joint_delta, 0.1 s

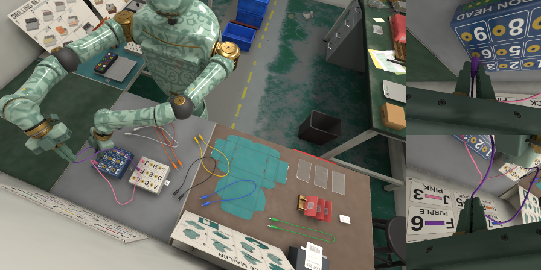R joints 101 23 -71 51 -109 92 -50, 703 -130 219, 25 51 -83, -78 60 14, 1. L joints 97 -9 -97 56 -129 68 -155, 628 -143 76, 45 -27 -85, 50 87 -1, 11. Torso joints 256. Base. Camera 760 350 875, -44 -11 -89, -36 93 6

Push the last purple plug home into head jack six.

R500497500491502502495525 L493497498492499493500490
